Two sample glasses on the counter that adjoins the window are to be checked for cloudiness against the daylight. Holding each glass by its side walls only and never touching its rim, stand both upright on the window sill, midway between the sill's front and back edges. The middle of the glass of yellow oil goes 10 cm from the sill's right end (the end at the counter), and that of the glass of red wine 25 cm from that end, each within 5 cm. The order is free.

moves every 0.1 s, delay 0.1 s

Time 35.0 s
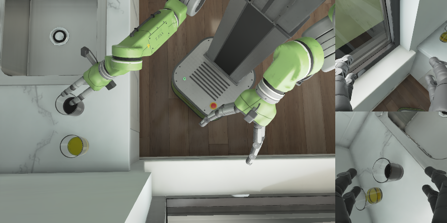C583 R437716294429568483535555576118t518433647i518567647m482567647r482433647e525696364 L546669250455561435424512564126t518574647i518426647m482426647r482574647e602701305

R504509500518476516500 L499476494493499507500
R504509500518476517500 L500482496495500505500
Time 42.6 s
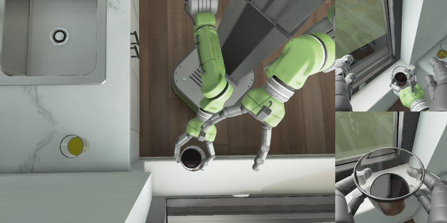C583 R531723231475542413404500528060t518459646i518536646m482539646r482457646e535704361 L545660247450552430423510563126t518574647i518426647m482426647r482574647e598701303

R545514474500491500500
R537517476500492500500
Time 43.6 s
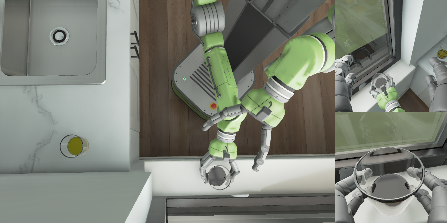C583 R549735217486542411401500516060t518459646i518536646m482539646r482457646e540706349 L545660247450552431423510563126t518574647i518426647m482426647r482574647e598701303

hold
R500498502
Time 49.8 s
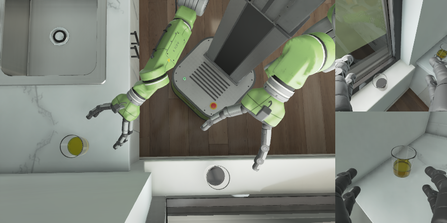C583 R450725260432542440435501576118t519433647i518567647m482567647r482433647e528705365 L545660247450552431423510563126t518574647i518426647m482426647r482574647e598701303

R480498503500504501500
R490498502
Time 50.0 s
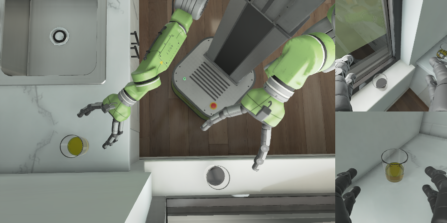C583 R444725260430543443437500578118t519433647i518567647m482567647r482433647e526705363 L545660247450552431423510563126t518574647i518426647m482426647r482574647e598701303

R498499502500501500500
R501499501
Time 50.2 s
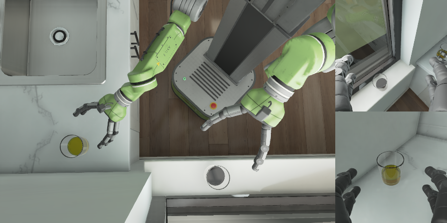C583 R443725260429542444438501578118t519433647i518567647m482567647r482433647e526705362 L545660247450552431423510563126t518574647i518426647m482426647r482574647e598701303

hold
hold
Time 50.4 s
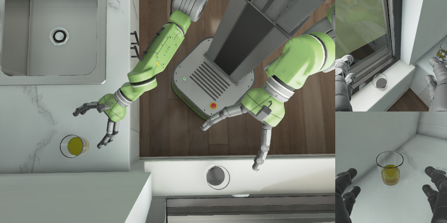C583 R443725261429542444438500579118t519433647i518567647m482567647r482433647e526705362 L545660247450552431423510563126t518574647i518426647m482426647r482574647e598701303

hold
R501499500
hold
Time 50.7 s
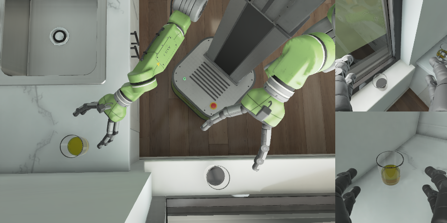C583 R443725260429542444438500579118t519433647i518567647m482567647r482433647e526705362 L545660247450552431423510563126t518574647i518426647m482426647r482574647e598701303

hold
hold
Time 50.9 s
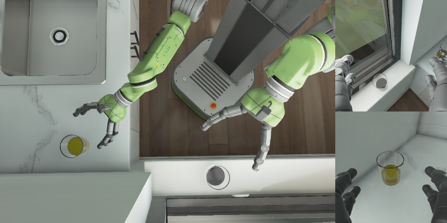C583 R443725260429542444438500579118t519433647i518567647m482567647r482433647e526705362 L545660247450552431423510563126t518574647i518426647m482426647r482574647e598701303

R498503498t500506500i500496500m500496500r500505500
R494507495
R489512492i500496500m500496500r500505500
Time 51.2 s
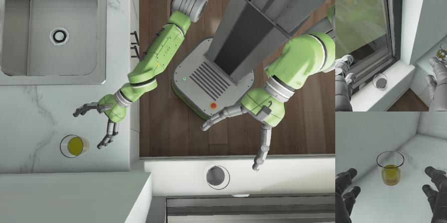C583 R442726259429542444438501579113t519436647i518565647m482565647r482436647e525706361 L545660247450552431423510563126t518574647i518426647m482426647r482574647e598701303

R484515489t500502500i500496500m500496500r500505500
R481519486i500496500m500496500r500505500
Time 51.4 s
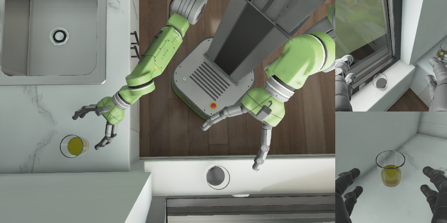C583 R439729257429542444438500579108t519439647i518563647m482562647r482439647e523706358 L545660247450552431423510563126t518574647i518426647m482426647r482574647e598701303

R479520484t500501500i500496500m500496500r500505500
R479520484500499501500t500502500i500496500m500496500r500505500
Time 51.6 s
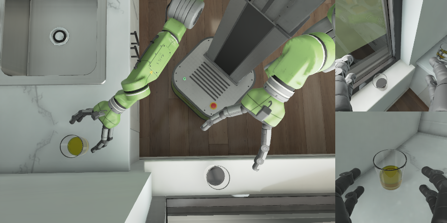C583 R435733254429542444438500579104t519440647i518560647m482560647r482442647e519707353 L545660247450552431423510563126t518574647i518426647m482426647r482574647e598701303

R479518484t500503500i500496500m500496500r500505500
R482515487500500500500t500503500i500496500m500496500r500505500
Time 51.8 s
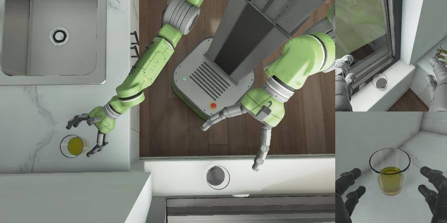C583 R430738250429542444438500578101t519441647i518558647m482558647r482445647e516707349 L545660247450552431423510563126t518574647i518426647m482426647r482574647e598701303

R485511489t500503500i500496500m500496500r500505500
R489508492t500504500i500496500m500496500r500505500
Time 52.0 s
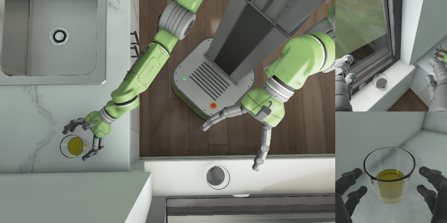C583 R426741247429542444438500579097t519443647i518555647m482555647r482448647e513707345 L545660247450552431423510563126t518574647i518426647m482426647r482574647e598701303

R493504494t500504500i500496500m500496500r500505500
R497502498t500504500i500496500m500496500r500505500
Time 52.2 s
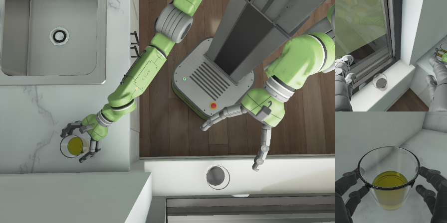C583 R424743245429542444438500579092t519445647i518553647m482553647r482450647e511706343 L545660247450552431423510563126t518574647i518426647m482426647r482574647e598701303

Rt500503500i500496500m500496500r500505500
Rt500503500i500496500m500496500r500505500
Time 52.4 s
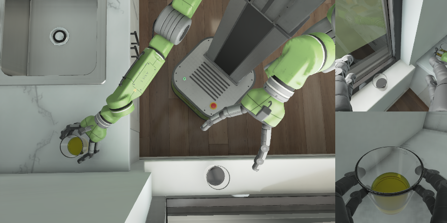C583 R423743245429542444438500578087t519448647i518551647m482551647r482453647e511706343 L545660247450552431423510563126t518574647i518426647m482426647r482574647e598701303

Rt500504500i500496500m500496500r500505500
Rt500504500i500495500m500495500r500501500
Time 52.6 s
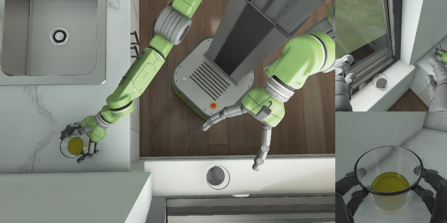C583 R423743245429542444438500578083t519449647i518549647m482549647r482455647e511706343 L545660247450552431423510563126t518574647i518426647m482426647r482574647e598701303

Rt500504500i500495500m500495500
Rt500504500i500495500m500495500r500499500
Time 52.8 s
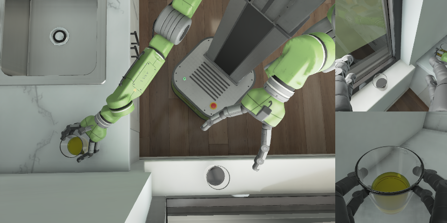C583 R423743245429542444438500578078t519452647i518546647m482546647r482456647e511706343 L545660247450552431423510563126t518574647i518426647m482426647r482574647e598701303

Ri500495500m500495500
Rt500504500i500495500m500495500
